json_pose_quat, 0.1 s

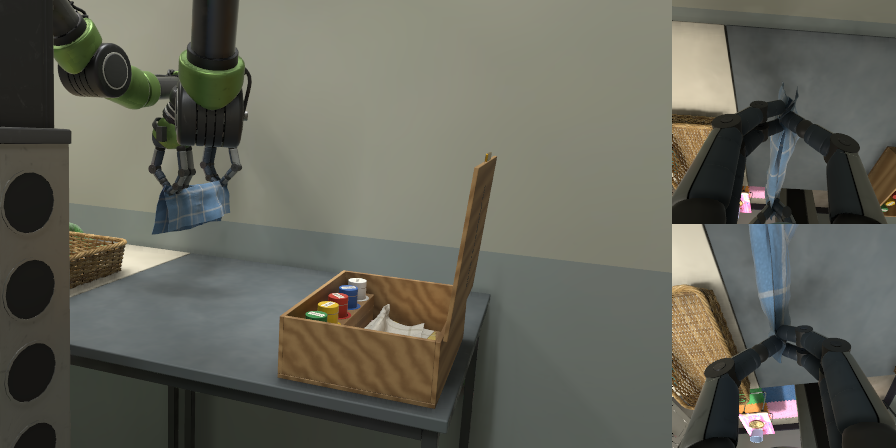R 536 150 1023, 0 -2 -100, 0 -100 2, 0, tips 0 -10 142, 12 2 144, -12 2 145. L 735 154 1021, 0 2 -100, 1 -100 -2, 0, tips 0 6 141, 12 -7 145, -12 -5 145. Base. Camera -559 -640 1200, 92 35 -18, 36 -93 5
{"right": {"position": [0.536, 0.150, 1.023], "rotation": [0.008, 1.000, 0.002, 0.000], "gripper": 0.000, "thumb": [0.000, -0.010, 0.142], "index": [0.012, 0.002, 0.144], "middle": [-0.012, 0.002, 0.145]}, "left": {"position": [0.735, 0.154, 1.021], "rotation": [0.010, -1.000, -0.005, 0.000], "gripper": 0.000, "thumb": [0.000, 0.006, 0.141], "index": [0.012, -0.007, 0.145], "middle": [-0.012, -0.005, 0.145]}, "base": [0.000, 0.000, 0.000]}

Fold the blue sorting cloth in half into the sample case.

{"right": {"position": [0.535, 0.150, 1.023], "rotation": [0.009, 1.000, 0.002, -0.002], "thumb": [0.000, 0.005, 0.134], "index": [0.012, -0.010, 0.137], "middle": [-0.012, -0.012, 0.137]}, "left": {"position": [0.737, 0.153, 1.023], "rotation": [0.010, -1.000, -0.005, -0.003], "thumb": [0.000, -0.007, 0.134], "index": [0.012, 0.008, 0.137], "middle": [-0.012, 0.008, 0.138]}}
